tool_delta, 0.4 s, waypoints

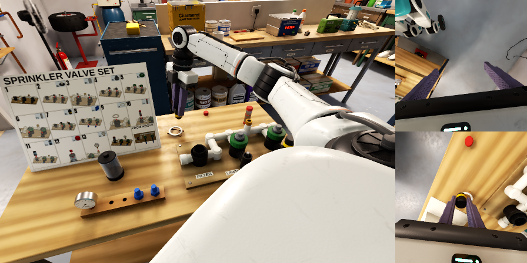R -75 401 570, -14 99 -6, 60 4 -80, 29. L -494 151 -244, 0 100 0, -64 0 -77, 128. Base. Head -50 42. Camera 489, 0 67 74, 100 0 0

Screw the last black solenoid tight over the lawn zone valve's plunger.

R506591455490503443471 L500500500500500500500 B500500500 E501500
